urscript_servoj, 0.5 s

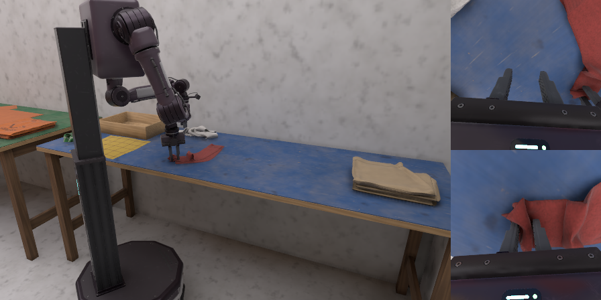R joints 16 13 -66 84 -55 -69 43, 276 23 16, 5 -1 -100, 97 -25 5, 21. L joints -4 -10 12 102 -56 -101 34, 403 194 129, 0 0 -100, -15 -99 0, 43. Torso joints 908. Base. Camera -232 -1310 576, 48 81 -35, 86 -51 0
servoj([0.2771, 0.2295, -1.1579, 1.4605, -0.9563, -1.2040, 0.7501]) # right
rq_move(205) # right
servoj([-0.0702, -0.1689, 0.2097, 1.7835, -0.9705, -1.7547, 0.5903]) # left
rq_move(155) # left
set_torso([0.908])
set_base([0.000, 0.000, 0.0000])

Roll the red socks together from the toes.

servoj([0.2851, 0.2266, -1.1428, 1.4473, -0.9667, -1.1971, 0.7425]) # right
rq_move(241) # right
set_base([0.000, 0.000, -0.0002])
